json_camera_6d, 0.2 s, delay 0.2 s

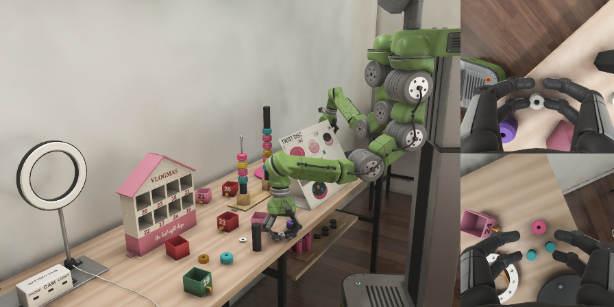R 514 -95 2205, -13 82 56, 87 -18 46, 49, tips 18 -32 132, 18 32 131, -18 32 131, -18 -32 131. L 177 288 1349, 6 99 15, -99 8 -13, 10, tips 18 15 128, 18 -11 127, -18 -18 129, -18 18 129. Base. Camera 674, -4 -96 -29
{"right": {"position": [0.514, -0.095, 2.205], "rotation": [-0.474, -0.544, 0.692, 0.871, -0.177, 0.458], "gripper": 0.049, "thumb": [0.018, -0.032, 0.132], "index": [0.018, 0.032, 0.131], "middle": [-0.018, 0.032, 0.131], "ring": [-0.018, -0.032, 0.131]}, "left": {"position": [0.177, 0.288, 1.349], "rotation": [0.142, 0.137, -0.980, -0.988, 0.084, -0.131], "gripper": 0.010, "thumb": [0.018, 0.015, 0.128], "index": [0.018, -0.011, 0.127], "middle": [-0.018, -0.018, 0.129], "ring": [-0.018, 0.018, 0.129]}, "base": [0.000, 0.000, 0.000]}

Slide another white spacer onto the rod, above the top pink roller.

{"right": {"position": [0.514, -0.095, 2.205], "rotation": [-0.474, -0.544, 0.692, 0.871, -0.177, 0.457], "gripper": 0.049, "thumb": [0.018, -0.033, 0.132], "index": [0.018, 0.033, 0.132], "middle": [-0.018, 0.031, 0.131], "ring": [-0.018, -0.033, 0.131]}, "left": {"position": [0.176, 0.272, 1.345], "rotation": [0.142, 0.136, -0.981, -0.988, 0.084, -0.131], "gripper": 0.019, "thumb": [0.018, 0.018, 0.131], "index": [0.018, -0.018, 0.131], "middle": [-0.018, -0.017, 0.131], "ring": [-0.018, 0.017, 0.131]}, "base": [0.000, 0.000, 0.000]}
